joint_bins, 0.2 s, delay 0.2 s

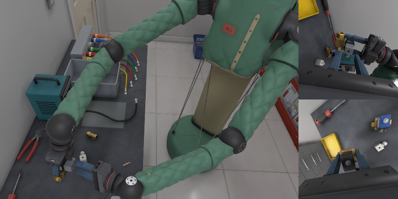R joints 65 26 -57 65 -129 84 -88, 1051 -231 155, 28 -1 -96, -85 -48 -24, 45. L joints 46 1 -28 60 -87 53 6, 1010 -162 172, 27 -96 -12, -18 -17 97, 38. Torso joints 811. Camera 1147 205 940, -55 -38 -74, -62 78 7

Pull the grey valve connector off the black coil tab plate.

128 128 128 128 128 128 128 80 132 123 128 118 130 127 121 88 128
